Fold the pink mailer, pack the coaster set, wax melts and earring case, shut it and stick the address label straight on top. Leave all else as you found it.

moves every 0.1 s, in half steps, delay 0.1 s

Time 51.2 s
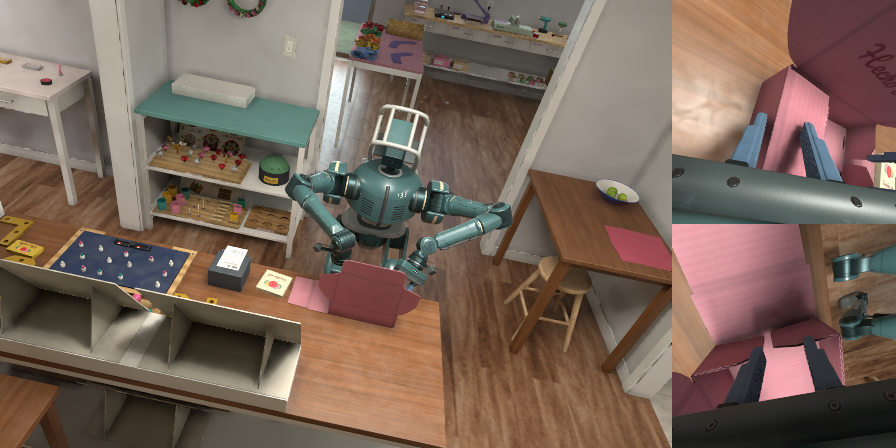C537 R544794556503599514516486598042e503735612 L599792542462570439410458507038e686731603

L491538498496506463500
L494538498497506462495
L494538498497506462497
L498534499497504462490
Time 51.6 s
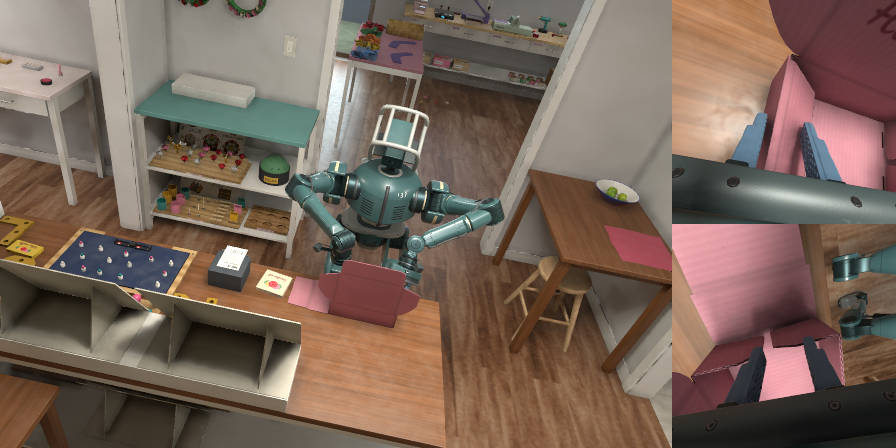C537 R544794556503599514516486598042e503735612 L598797542480575437402484512034e675726600

L501530498496502463494
L507522495498502468490
L509514495500502472490e475506490
L507508495501500480490e490512490
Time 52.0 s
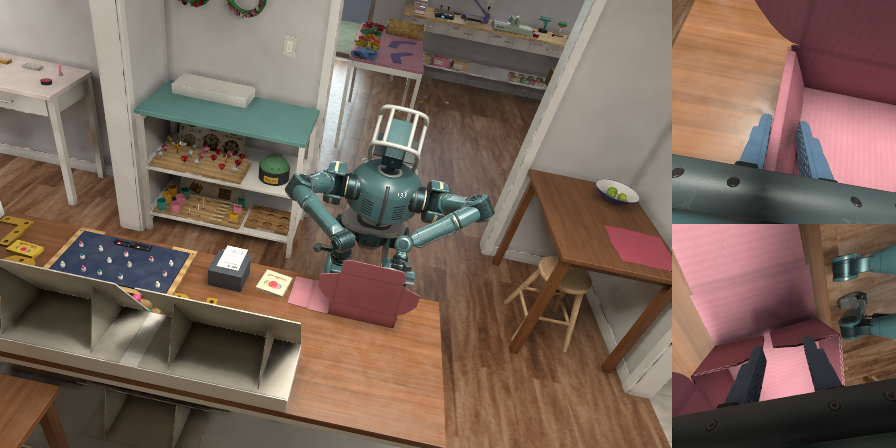C537 R544794556503599514516485598042e503735612 L599799542498575434401509514026e664723599

L507510495503498487490
L507514495504498495490
L507516495505498504490
L507514495507498508490
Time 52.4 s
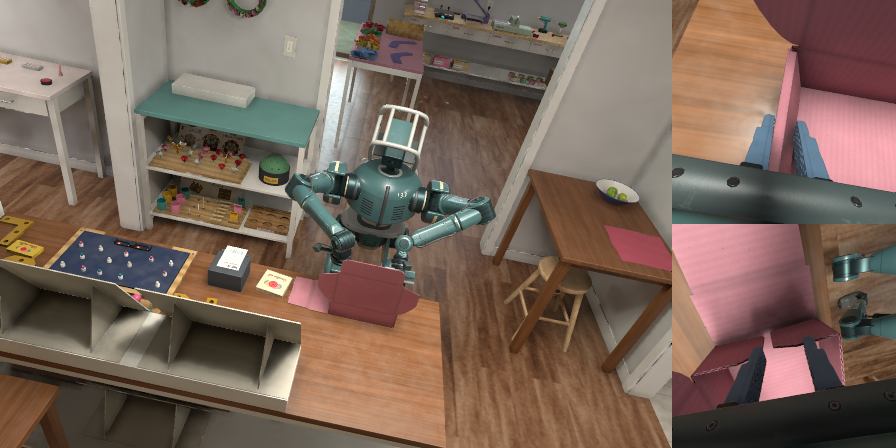C537 R544794556503599514516486598042e503735612 L600799542495575434402508515020e665725598

L505512497507496508490
L504520495506498505500
L503532497504500501494
L500544497
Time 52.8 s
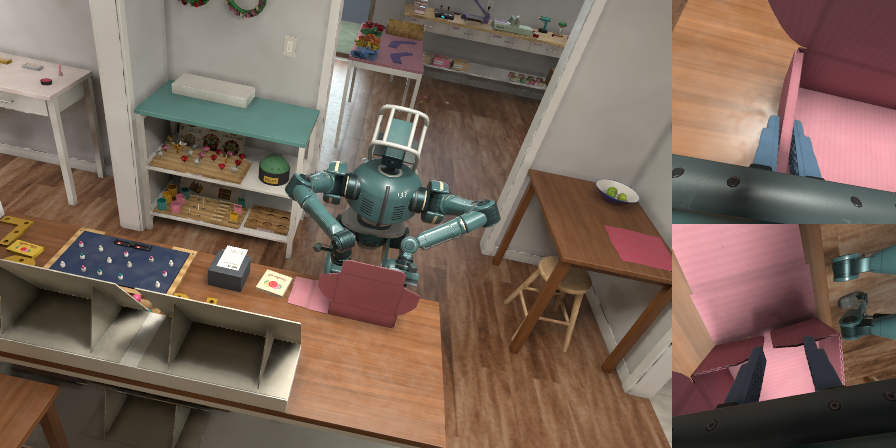C537 R544794556503599514516486598043e503735612 L601799542489575435401499515011e671727598

L500558497
L500564497
L500564497510500498500
L498554499511500499506
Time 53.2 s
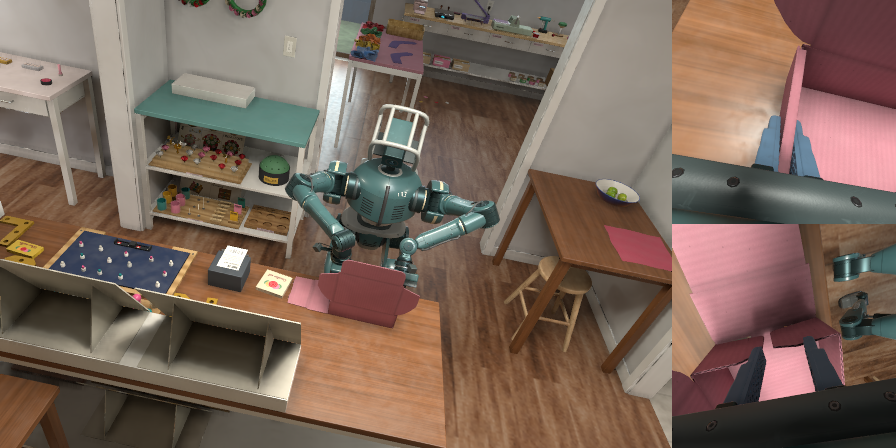C537 R544794556503599514516486598043e503735612 L601801542492574433401501513009e670728597

L498546499509502502500
hold
L500538497
R497530495
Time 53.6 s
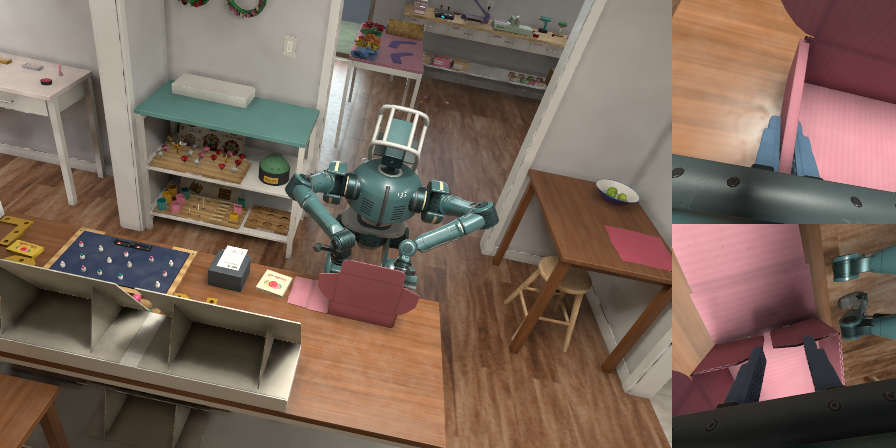C537 R544794556503599514516486598042e503735612 L601803542491576435401501514009e669729597

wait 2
R492486494500496503500
R485450493499486502492 L500534497
R470446486491460498500e493474515 L500526497
R453474482487436497485 L501518496
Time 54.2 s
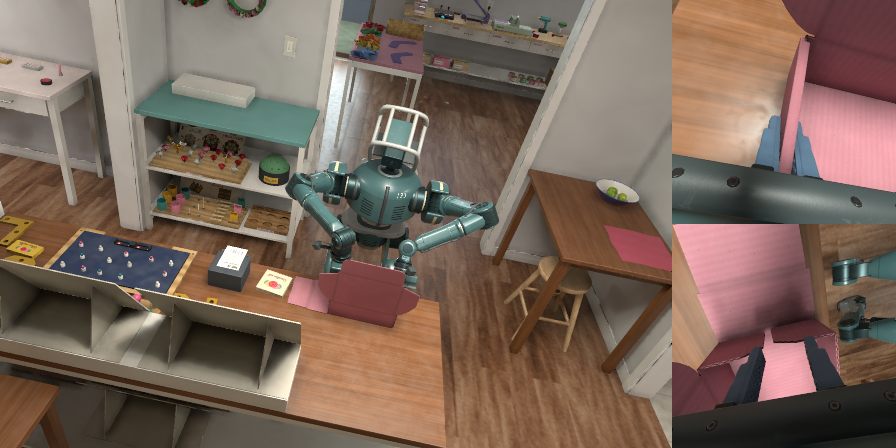C537 R542789556502599514511486598042e504733612 L601803542491576436401500514009e670729597

R441496481487422497500 L506516492
R437504483487418497491 L514516486
R436512484488418496500 L525514479
R435522489491418498492 L534514476
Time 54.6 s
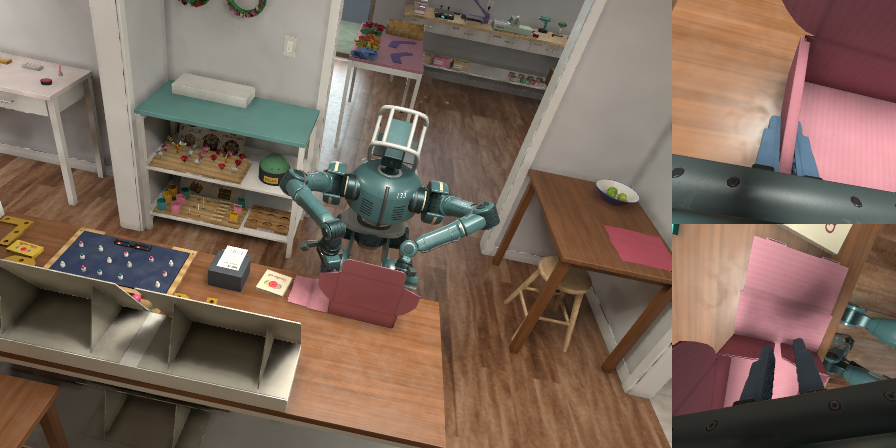C537 R531786553499600505459495591018e497733616 L601803542490576436401500515009e671729597

R431534493496416499500e461524517 L533514478
R431542496496416499490e462526518 L527516483e518518497
R430550498498416499500e462532518 L517524488
R434548499499422502500e467534515 L511532493
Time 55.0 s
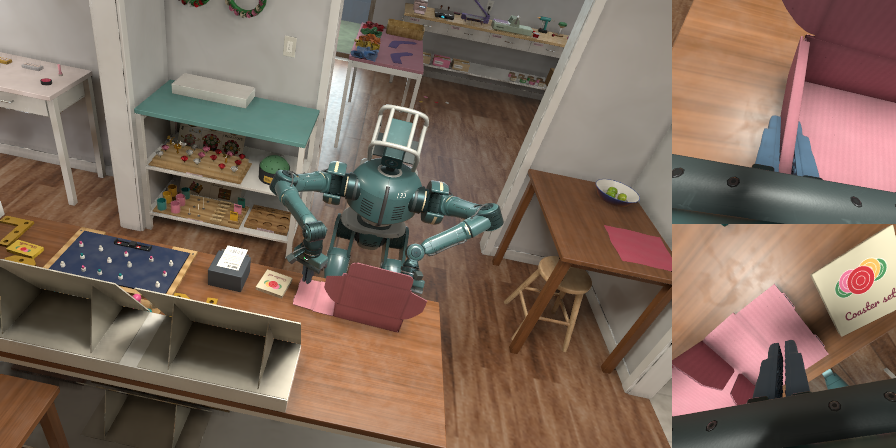C537 R516792552500600500414500551000e488739620 L606803538489576436401499515009e675730598

R458532497499450502500e482516509 L509534495
R487514497500480500500e495504503
hold
hold
